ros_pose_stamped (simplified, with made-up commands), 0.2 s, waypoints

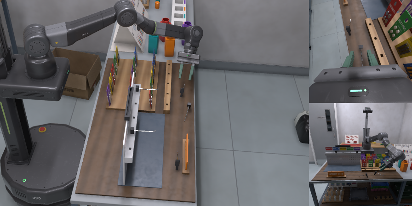R 775 37 93, -12 -66 -74, -98 18 0, 40. Base. Camera 651 -1558 1375, -1 73 -68, 100 5 4
pose: {position: {x: 0.7748, y: 0.0371, z: 0.0933}, orientation: {x: 0.596, y: -0.717, z: 0.231, w: 0.279}}
gripper: {position: 0.0398}
base: {forward: 0.0000, left: 0.0000, turn_left: 0.000}

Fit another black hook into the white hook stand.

pose: {position: {x: 0.7672, y: 0.0106, z: 0.0649}, orientation: {x: 0.600, y: -0.714, z: 0.233, w: 0.276}}
base: {forward: 0.0000, left: -0.0001, turn_left: 0.000}
